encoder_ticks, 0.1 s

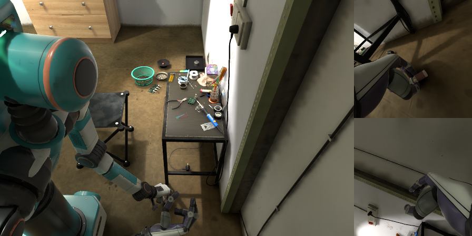R joints 9 22 -30 117 24 20 90, 499 -12 561, 31 85 42, 94 -34 0, 36, tips 15 22 122, 24 73 123, 7 73 123, -9 31 78, -18 32 70. L joints 18 4 -12 49 -65 -27 112, 406 231 14, 6 -6 -100, -77 -64 -1, 21, tips 16 -32 119, 23 -66 122, 6 -71 122, -8 -31 75, -17 -31 66. Torso joints 22. Camera 485 -317 1223, -2 70 -72, 100 2 0
2153,2303,1711,3377,2322,2278,3075,36,15,22,122,24,73,123,7,73,123,-9,31,78,-18,32,70,2251,2097,1907,2606,1306,1740,3318,21,16,-32,119,23,-66,122,6,-71,122,-8,-31,75,-17,-31,66,22

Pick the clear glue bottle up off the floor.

2153,2303,1712,3378,2322,2277,3075,36,15,22,122,24,73,123,7,73,123,-9,31,78,-18,33,70,2241,2099,1906,2626,1329,1742,3290,1,17,-38,118,23,-63,122,6,-63,121,-8,-30,71,-16,-30,62,22
